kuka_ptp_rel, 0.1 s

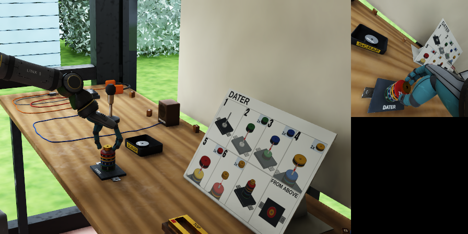R joints 41 2 24 109 -29 41 47, 466 -175 885, -1 0 -100, 67 -74 -1, 32, tips 12 17 104, 20 62 105, 6 61 105. Torso joints 370. Base. Camera -360 -1284 1459, 67 67 -33, 71 -70 4

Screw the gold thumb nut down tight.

PTP_REL {A1 1.24, A2 0.32, A3 -1.19, A4 -0.28, A5 11.49, A6 -0.42, A7 -18.19}
GRIP(31.8)
